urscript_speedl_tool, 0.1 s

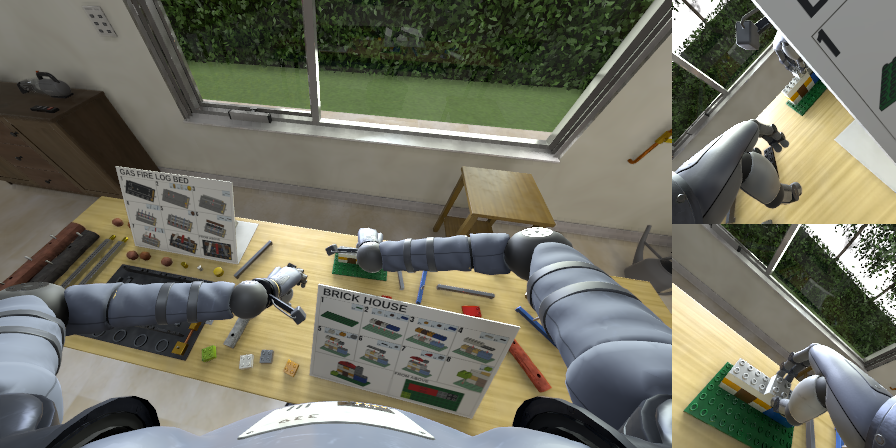R 88 676 426, 2 99 15, 12 -15 98, 25, tips 15 26 124, 23 66 125, 6 66 125, -10 43 56, -22 42 51. L -119 660 266, 0 100 0, -41 0 -91, 55, tips 15 -12 124, 23 -81 125, 7 -82 125, -10 -40 66, -21 -39 59. Base. Head 0 52. Camera 766, 0 78 62, 100 0 0

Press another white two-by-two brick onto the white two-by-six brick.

speedl(in_tool([-0.012, 0.016, 0.004, 0.03, 0.00, 0.00]), a=5) # right
rq_move(227) # right
set_thumb([0.000, 0.000, 0.000]) # right
set_index([0.000, 0.000, 0.000]) # right
set_middle([0.000, 0.000, 0.000]) # right
set_ring([0.000, 0.000, 0.000]) # right
set_little([0.000, 0.000, 0.000]) # right
speedl(in_tool([-0.002, 0.002, 0.003, 0.00, 0.00, 0.00]), a=5) # left
rq_move(110) # left
set_thumb([0.000, 0.000, 0.000]) # left
set_index([0.000, 0.000, 0.000]) # left
set_middle([0.000, 0.000, 0.000]) # left
set_ring([0.000, 0.000, 0.000]) # left
set_little([0.000, 0.000, 0.000]) # left
set_base([0.000, 0.000, 0.00])
set_head([0.00, 0.00])
